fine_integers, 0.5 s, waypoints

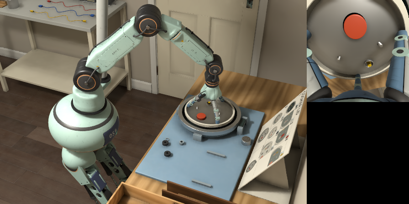R 473 212 915, -4 3 -100, -60 80 5, 142, tips 0 -106 129, 84 49 140, -84 49 140. Base. Camera 844 -1206 2045, -34 73 -60, 92 40 -3
47277,21207,91477,9838,-29534,-703,14210,0,-10568,12911,8396,4858,13998,-8389,4882,13997,0,0,0

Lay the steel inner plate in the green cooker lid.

47264,21121,91181,9858,-29541,-690,14210,0,-12950,10401,10475,6115,11191,-10307,6214,11176,-3,-3,0
